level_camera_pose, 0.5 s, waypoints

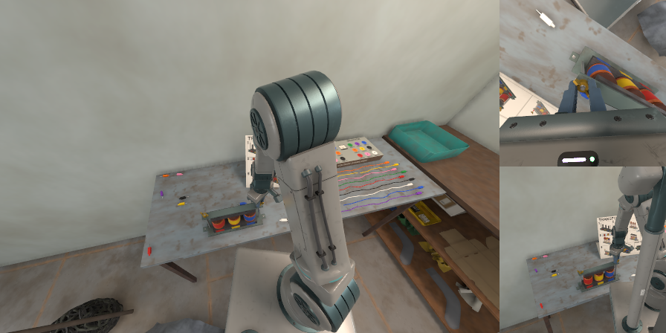R 43 658 365, 0 100 0, -67 0 -74, 17. Base. Head 6 49. Camera 811, 0 75 66, 100 0 0
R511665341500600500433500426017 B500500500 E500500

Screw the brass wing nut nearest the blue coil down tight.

R511665341500600500443500418008 E501500
